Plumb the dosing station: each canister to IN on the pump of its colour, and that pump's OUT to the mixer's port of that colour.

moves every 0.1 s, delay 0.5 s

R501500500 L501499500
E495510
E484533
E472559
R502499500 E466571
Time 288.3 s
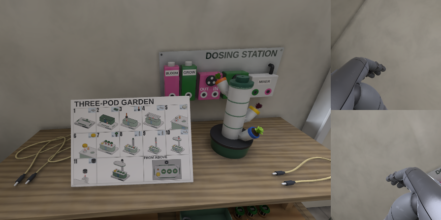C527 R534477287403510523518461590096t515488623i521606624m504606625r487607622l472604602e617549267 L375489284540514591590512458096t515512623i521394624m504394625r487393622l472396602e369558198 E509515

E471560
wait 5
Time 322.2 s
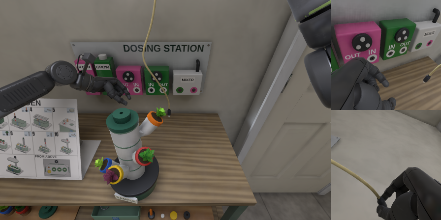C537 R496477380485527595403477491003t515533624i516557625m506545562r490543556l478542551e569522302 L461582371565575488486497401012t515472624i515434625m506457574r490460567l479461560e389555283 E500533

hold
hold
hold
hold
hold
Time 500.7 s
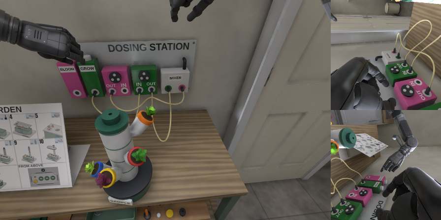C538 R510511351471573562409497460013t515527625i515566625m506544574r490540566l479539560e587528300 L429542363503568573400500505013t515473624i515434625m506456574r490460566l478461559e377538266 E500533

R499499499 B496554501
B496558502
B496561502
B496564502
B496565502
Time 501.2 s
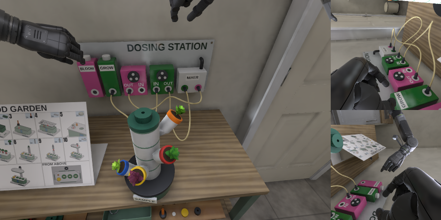C538 R510511351471573562409497460013t515527625i515566625m506544574r490540566l479539560e587528299 L429542363503568573400500505013t515473624i515434625m506456574r490460566l478461559e377538266 E500533

B495567502
B495568501
B495569501
B496570502
B496569502
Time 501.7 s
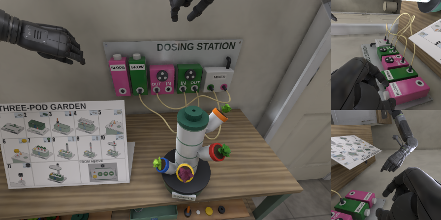C538 R510511351471573562409498460013t515527625i515566625m506544574r490540566l479539560e587528300 L429542363504568573400500505013t515473624i515434625m506456574r490460566l478461559e378538266 E500533

B496568502
B495566501
B495564502
B496561501
B496558502
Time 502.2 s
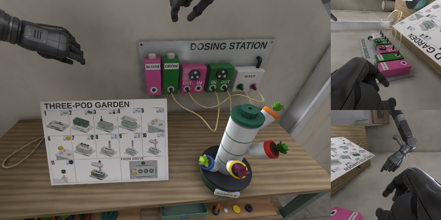C538 R510511351471573562409498460013t515527625i515566625m506544574r490540566l479539560e588528300 L429542363504568573400500505013t515473624i515434625m506456574r490460566l478461559e378538266 E500533

B496555501
B497550502
B497546501
B497540501
B497535501
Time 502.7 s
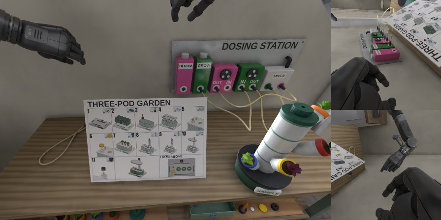C538 R510511351471573562409498460013t515527625i515566625m506544574r490540566l479539560e591528300 L429542363504568573400500505013t515473624i515434625m506456574r490460566l478461559e382538266 E500533

B498530501
B499524500
B499518500
B499512500
B500506500
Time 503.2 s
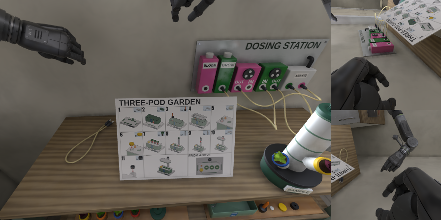C538 R510511351471573562409498460013t515527625i515566625m506544574r490540566l479539560e590528300 L430543363504568573400500505013t515473624i515434625m506456574r490460566l478461559e381538266 E500533

hold
hold
hold
hold
hold
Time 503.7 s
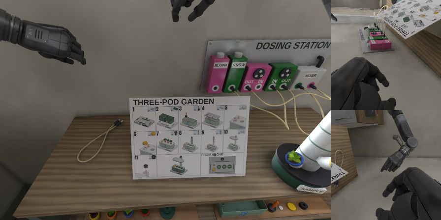C538 R510511351471573562409498460013t515527625i515566625m506544574r490540566l479539560e589528299 L430542363504568573400500505013t515473624i515434625m506456574r490460566l478461559e379538266 E500533

hold
hold
hold
L501512499
L500527499
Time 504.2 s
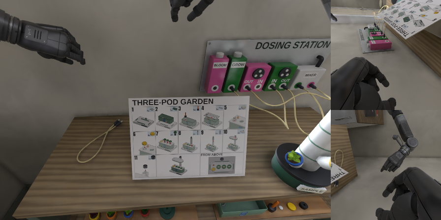C538 R510511351471573562409498460013t515527625i515566625m506544574r490540566l479539560e588528300 L429542363504568573400500505013t515473624i515434625m506456574r490460566l478461559e378538266 E500533

L499542499
L499548499501499500500
L500555499e491518490
L500557499
L500557499500499500500
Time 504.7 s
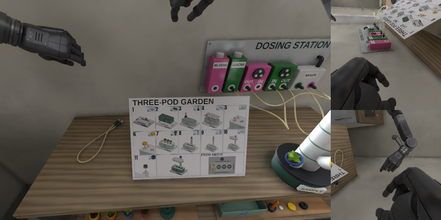C538 R510511351471573562409498460013t515527625i515566625m506544574r490540566l479539560e587528300 L429547363504568573400500505013t515473624i515434625m506456574r490460566l478461559e377540265 E500533

L500558499
R501499499 L500557499
L500557499e498516497
L500557499501499500500e500515501
L499556499e501517502
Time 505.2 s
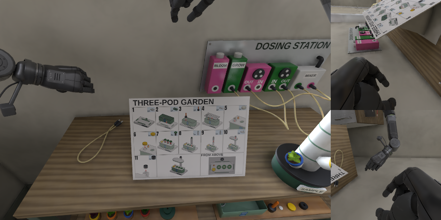C538 R510511351471573562409498460013t515527625i515566625m506544574r490540566l479539560e588528300 L428572363503567574400500504013t515473624i515434625m506456574r490460566l478461559e374548261 E500533

L500556499e502520503
L500553499
L500547499500499500500
L500536499
L500519499
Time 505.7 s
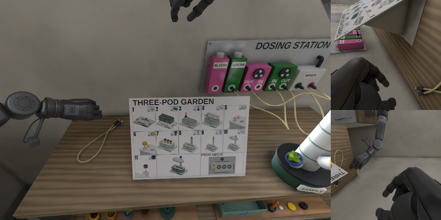C538 R510511351471573562409498460013t515527625i515566625m506544574r490540566l479539560e588528300 L428603363502567574400500502013t515473624i515434625m506456574r490460566l478461559e373558260 E500533

L501506499
hold
hold
hold
L501505503499502500500i500499500
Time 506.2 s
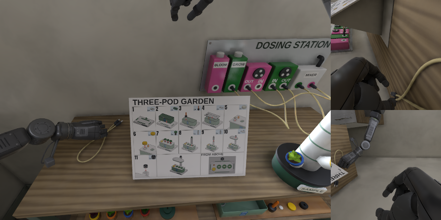C538 R510511351471573562409498460013t515527625i515566625m506544574r490540566l479539560e588528299 L427624363501567574400500501013t515473624i515434625m506456574r490460566l478461559e374566261 E500533

L500511506497503501500t501490498i501509498m500500499r500500499l501500499
L500516508496504501500t500499500i500501500m500500501r500500499l501500500
L501516508497503500500t501492498i501507498m500500499
L501515506498502500500t502480493i503518493m500500497r500500498l500500498
L501512504t500499500i500501500m499500500r500500501l500500501e506505507
Lt501492498i501508498m500500499r500499498l500500499
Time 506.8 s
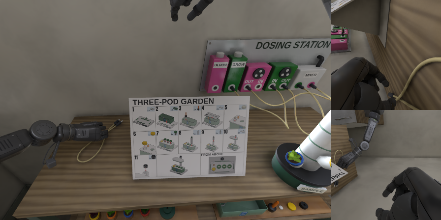C538 R510511351471573562409498460013t515527625i515566625m506544574r490540566l479539560e587528300 L427627364502568573400500503011t515471624i516434625m506456574r490460566l479461559e375569264 E500533

Lt499512504i498489504m500500502r500500501l500500501
L501499499i497489503
Lt499511503i497487504l500500501
hold
Lt500494500i501505500
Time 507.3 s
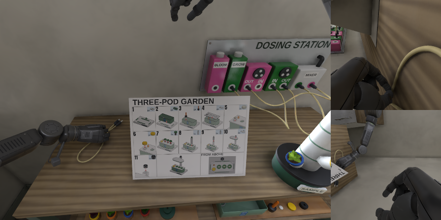C538 R510511351471573562409498460013t515527625i515566625m506544574r490540566l479539560e587528299 L427634367505571570400500506000t516460621i517445622m506457573r490460565l479461559e378573267 E500533

Li501509499
Li501510499
Lt500494500i501508500
Li501507500
Lt500496500i501508499
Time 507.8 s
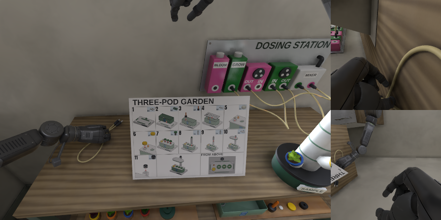C538 R510511351471573562409498460013t515527625i515566625m506544574r490540566l479539560e587528300 L427634367504571571400500506010t515470625i515433627m506456574r490460566l479461559e379573268 E500533

Lt500494500i501510498
Lt500493499
Lt500493499i502509497
Lt501493497i502510497
L501498496t501486495i503517495m500500498r500499498l500500498
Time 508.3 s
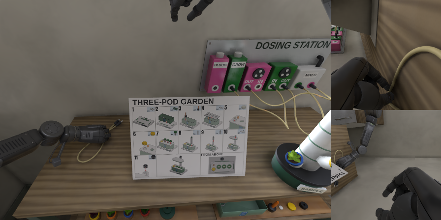C538 R510511351471573562409498460013t515527625i515566625m506544574r490540566l479539560e587528300 L427634367505571571400500506000t515461625i516443627m506456574r490460566l479461559e378573268 E500533

L502495491500501500500t502480492i504522492m500500497r500500497l501500497
L502492485500503500500t502478491i504522491m500500497
L504488480500504500500t502481493i504520492m500500497r500500497l501499497
L505487475500504500500t501486495i503515495m500500497r500500497
L506489472500505500500t501488497i503514496m500500497l500500498
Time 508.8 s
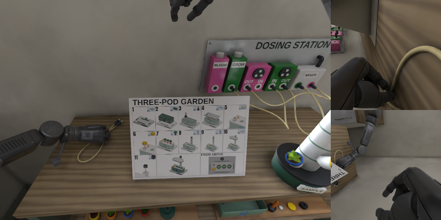C538 R510511351471573562409498460013t515527625i515566625m506544574r490540566l479539560e587528300 L427634367504571571400500506000t515461626i516445626m506456574r490460566l479461559e378573268 E500533

L506495471500505500500t501489496m500500497r500500497l500500498
L506502471500505500500m500500497l500500498
L506507472500505500500t500488496i501513496m500500497r500499498l500499498e493498485
L505509474500505500500m500500497r500499498e495498489
L504507478500504500500m500499498l500499499
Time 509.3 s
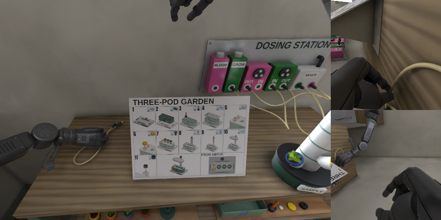C538 R510511351471573562409498460013t515527625i515566625m506544574r490540566l479539560e588528300 L429630358508571570401500511000t515461625i516444627m506456569r490460561l479460555e375570262 E500533

L503505483500503500500r499499499l500499499
L503503488
Lr499498499
hold
hold
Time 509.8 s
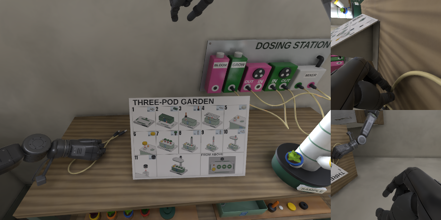C538 R510511351471573562409498460013t515527625i515566625m506544574r490540566l479539560e588528300 L432632345514571569402500520000t516462625i517446626m506456564r490459558l479459552e371569255 E500533

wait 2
Lt500487496
L500500500i501513496
Lt500486496m500500499
L501499500i502514495r500500499
Lt501485495i503515495l500500499
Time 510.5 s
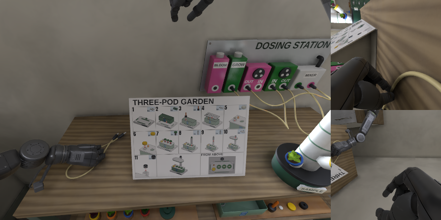C538 R510511351471573562409498460013t515527625i515566625m506544574r490540566l479539560e587528300 L433634341515571569402500522000t516462625i517446626m506455564r489457557l478459552e370569252 E500533

Li503516494
Li503517494
Lt501484494i503519493
L500496499t501482493i503521492
L498489499t501480492i503523491
L494481499t500479492i501524490
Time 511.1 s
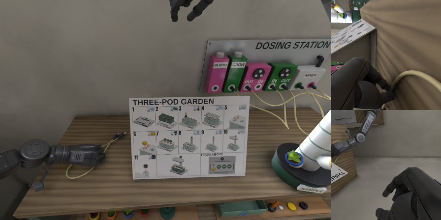C538 R510511351471573562409498460013t515527625i515566625m506544574r490540566l479539560e588528300 L433634342515571569402500522000t515460625i516444627m506455563r490457556l478458551e370569252 E500533

L492472501t500482493i502521492
L485474502t501487496i503516495
L476482504500499500500t501489497i503514496
L469494505500497500500
L467504506500496500500t500488496l501500501
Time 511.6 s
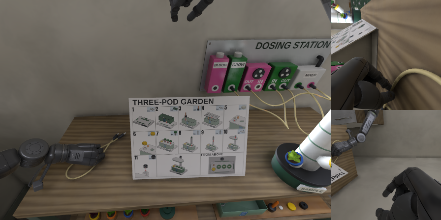C538 R510511351471573562409498460013t515527625i515566625m506544574r490540566l479539560e587528300 L432632342515571569402500522000t516461625i518444627m506455563r490457556l478459551e370569252 E500533

L472513505500497500500i501513496r500500501
L481520503500497500500m500500501
L489522501
L493519500500498501500e502504505
L496511500
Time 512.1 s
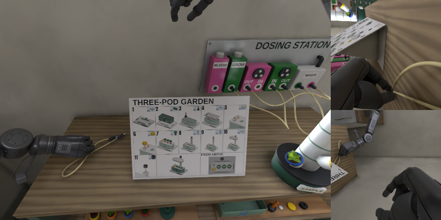C538 R510511351471573562409498460013t515527625i515566625m506544574r490540566l479539560e587528300 L423623343514571569402500520000t516461626i518445627m506455563r490457556l478459551e368566248 E500533

L499504500
Lt500487496i501514496
Lt501485495i502516495m500500499r500500499
Lt501483494i503518493
Lt502482494i504520493l500500499
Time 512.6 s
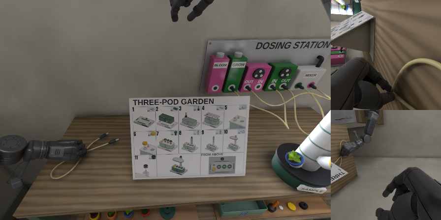C538 R510511351471573562409498460013t515527625i515566625m506544574r490540566l479539560e588528300 L413633345511571570401500516000t516461625i517445627m506455564r490457557l478459552e369568248 E500533

Lt501480493i503521492r500499499
Lt501479492
Lt502478491i504522491
Lt502478492
Lt502481493i504520493m500500501r500500501l500500501
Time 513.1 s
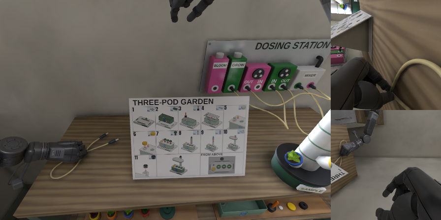C538 R510511351471573562409498460013t515527625i515566625m506544574r490540566l479539560e587528300 L413633345511571570401500515000t516461626i518446626m506455563r490458556l478459552e369568248 E500533

L500502500500500500500t501494497i502508497m500501505r500501502l501502502
Lt501507499i500494499m500499507r500501505l501502505
Lt500512499i499489499m500501509r500502505l501502507
Lt500514500i499488498m500502505r500501504l500501506
Lt501515500i499492499m500501504
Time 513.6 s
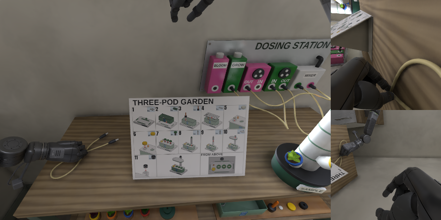C538 R510511351471573562409498460013t515527625i515566625m506544574r490540566l479539560e587528300 L412633345511571570401500515000t515460625i516444627m506455563r490457556l478458551e369568248 E500533

Lt502512501i500498500m500500502r500500502
L501500498t503509501r500500502l501500501
Lr500500502
Lr500500502
L500494500t504504501
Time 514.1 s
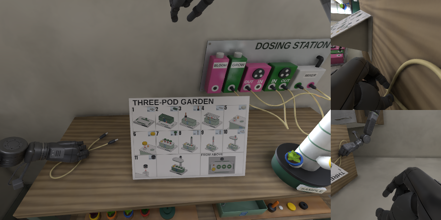C538 R510511351471573562409498460013t515527625i515566625m506544574r490540566l479539560e587528300 L412634345511571570401500515008t513469623i515434625m506457573r490459562l478461558e369568248 E500533

L501484503500502500500t504503501
L505479513501508500500t503501501r500501501
L511482526501516499500t499496500
L516488536501522499500t498495500
L517490541502524500500t498495500
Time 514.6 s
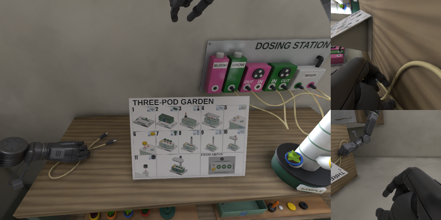C538 R510511351471573562409498460013t515527625i515566625m506544574r490540566l479539560e587528300 L413634345511571570401500515016t513476624i515433625m506457574r490459564l479461559e369568248 E500533

L516492537502522500500e539517556
L513493531502518500500e540515549
L509496518500512500500e532511534
L504496508
hold
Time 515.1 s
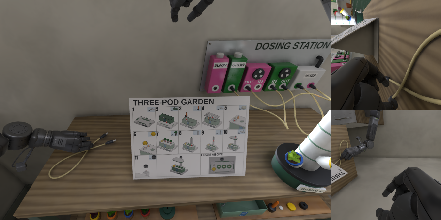C538 R510511351471573562409498460013t515527625i515566625m506544574r490540566l479539560e588528300 L416627354524570567406500533016t516476625i515434625m506457574r490460566l479461559e374571259 E500533

hold
hold
L503506500500497500500
L505512502501494500500
L506517502501493500500
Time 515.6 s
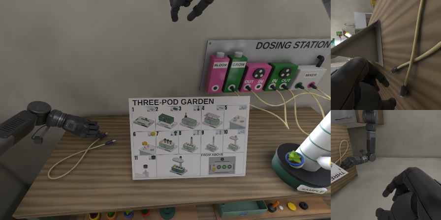C538 R510511351471573562409498460013t515527625i515566625m506544574r490540566l479539560e587528299 L422625366542568560418500558013t515473625i515434625m506457574r490460566l479461559e388576279 E500533

L504517502501494500500
L504515502
L503512502500499500500
hold
hold
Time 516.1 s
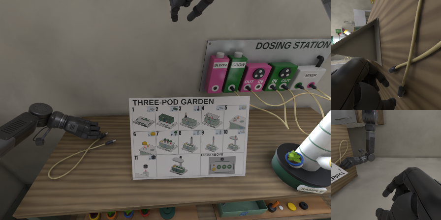C538 R510511351471573562409498460013t515527625i515566625m506544574r490540566l479539560e588528299 L422627367540568561416500554013t515473625i515434625m506457574r490460566l479461559e388578279 E500533

L501499499
hold
hold
Lt500494500i500505500
hold
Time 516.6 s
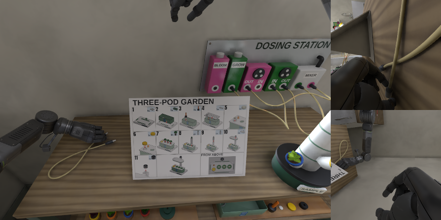C538 R510511351471573562409498460013t515527625i515566625m506544574r490540566l479539560e588528299 L423634369536568564413500550013t515473625i515434625m506457574r490460566l479461559e390581279 E500533

Li500505500
L501499499t500494500i500506500
Lt501495500i501506500
Lt501494500i501506500
Lt501493497i501508497
Lt502483493i503518493m500500497r500500498l500499498
Lt503474488i505527487r500500497l501500497
